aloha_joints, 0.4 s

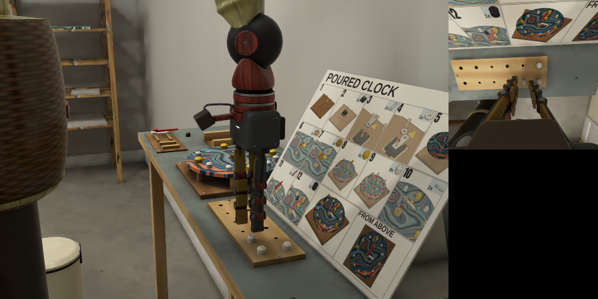R joints 40 44 41 74 0 21 -39, 474 -371 57, 0 0 -100, -1 -100 0, 25. Torso joints 472. Base. Camera 200 -1029 369, 31 91 -27, 95 -32 -1
[0.698, 0.760, 0.710, 1.292, -0.002, 0.373, -0.683, 0.19, 0.472, 0.000, 0.000, 0.000]

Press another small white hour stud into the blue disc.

[0.705, 0.806, 0.710, 1.260, 0.021, 0.364, -0.713, 0.19, 0.472, 0.000, 0.000, 0.000]
